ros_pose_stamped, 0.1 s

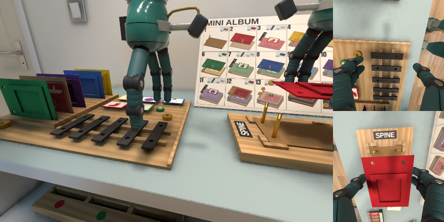R 524 -42 965, 3 1 -100, 96 27 3, 95, tips 0 -57 145, 12 56 147, -12 56 147. L 388 192 936, 2 -1 -100, -96 -27 -1, 110, tips 0 64 145, 12 -63 147, -12 -62 147. Base. Head 30 21. Camera 185 46 1019, 81 47 -36, 50 -87 0
right_pose: {position: {x: 0.5244, y: -0.0420, z: 0.9647}, orientation: {x: 0.602, y: 0.798, z: 0.014, w: 0.011}}
right_gripper: {position: 0.0952}
right_thumb: {thumb_x: 0.0000, thumb_y: -0.0567, thumb_z: 0.1452}
right_index: {index_x: 0.0115, index_y: 0.0556, index_z: 0.1467}
right_middle: {middle_x: -0.0115, middle_y: 0.0556, middle_z: 0.1467}
left_pose: {position: {x: 0.3885, y: 0.1920, z: 0.9361}, orientation: {x: -0.796, y: 0.605, z: -0.009, w: 0.002}}
left_gripper: {position: 0.1098}
left_thumb: {thumb_x: 0.0000, thumb_y: 0.0642, thumb_z: 0.1454}
left_index: {index_x: 0.0115, index_y: -0.0630, index_z: 0.1470}
left_middle: {middle_x: -0.0115, middle_y: -0.0623, middle_z: 0.1470}
base: {forward: 0.0000, left: 0.0000, turn_left: 0.000}
head: {pan: 0.523, tilt: 0.365}

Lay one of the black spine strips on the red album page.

right_pose: {position: {x: 0.5231, y: -0.0388, z: 0.9597}, orientation: {x: 0.602, y: 0.798, z: 0.011, w: 0.012}}
right_gripper: {position: 0.0807}
right_thumb: {thumb_x: 0.0000, thumb_y: -0.0499, thumb_z: 0.1461}
right_index: {index_x: 0.0115, index_y: 0.0511, index_z: 0.1472}
right_middle: {middle_x: -0.0115, middle_y: 0.0510, middle_z: 0.1472}
left_pose: {position: {x: 0.3886, y: 0.1920, z: 0.9363}, orientation: {x: -0.797, y: 0.605, z: -0.009, w: 0.002}}
left_gripper: {position: 0.1100}
left_thumb: {thumb_x: 0.0000, thumb_y: 0.0638, thumb_z: 0.1455}
left_index: {index_x: 0.0115, index_y: -0.0634, index_z: 0.1470}
left_middle: {middle_x: -0.0115, middle_y: -0.0627, middle_z: 0.1469}
base: {forward: 0.0000, left: 0.0002, turn_left: 0.000}
head: {pan: 0.524, tilt: 0.364}
